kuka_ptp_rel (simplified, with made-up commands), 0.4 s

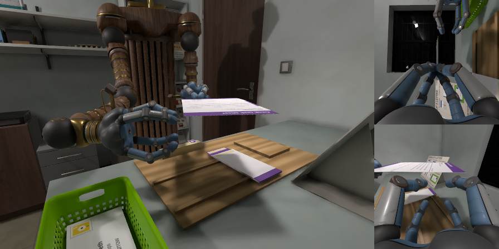R joints -8 42 46 57 61 -100 44, 869 -148 193, 33 94 0, 67 -24 -70, 70, tips 0 -45 179, 44 0 179, 0 44 179, -44 0 179. L joints -36 -8 14 123 -10 -22 56, 695 12 244, 94 -33 4, -21 -68 -71, 1, tips 0 10 178, 10 0 179, 0 -11 179, -10 -1 178. Torso joints 393. Base. Camera 1309 -275 330, -90 35 -26, 37 93 -2

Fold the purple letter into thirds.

R: PTP_REL {A1 -1.85, A2 0.97, A3 -0.57, A4 -1.51, A5 -0.28, A6 2.49, A7 -0.29}
R: GRIP(69.5)
L: GRIP(0.0)
